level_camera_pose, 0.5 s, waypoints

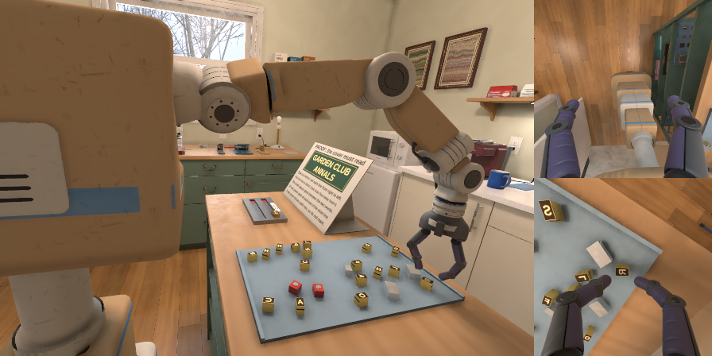R 415 352 512, 0 100 0, 68 0 -74, 33, tips 0 -25 146, 0 24 146. L -542 135 711, 0 100 0, 96 0 28, 126, tips 0 75 146, 0 -74 147. Base. Camera 416, 2 27 96, 100 -6 0
R604588378500600500568500426033t500500500i500500500 L365534428500600500596500528126t500500500i500500500 B500500500

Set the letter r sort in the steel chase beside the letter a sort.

R604595378500600500568500427027t500505500i500496500 B500500501
